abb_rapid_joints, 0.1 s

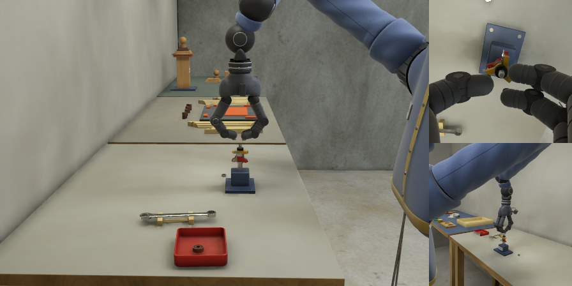R joints 131 28 -115 127 -66 26 -9, 581 -72 138, 0 -1 -100, -96 -27 1, 11, tips 0 -19 158, 15 17 160, -15 11 158. Torso joints 562. Base. Camera 447 1230 440, 15 -96 -23, -99 -15 -1
MoveAbsJ [130.9,28.0,-114.7,126.5,-65.9,26.3,-9.4], vmax, fine, tool0;
g_MoveTo 10.7;
Set_thumb [0.0,-19.1,157.9];
Set_index [15.2,17.1,160.4];
Set_middle [-15.2,11.0,158.3];
Set_torso [562.4];
Set_base [0.0,0.0,0.0];

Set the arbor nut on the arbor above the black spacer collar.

MoveAbsJ [131.8,30.0,-117.7,125.5,-65.7,26.2,-24.4], vmax, fine, tool0;
g_MoveTo 20.4;
Set_thumb [0.0,-22.8,158.3];
Set_index [15.2,20.7,160.5];
Set_middle [-15.2,19.7,159.3];
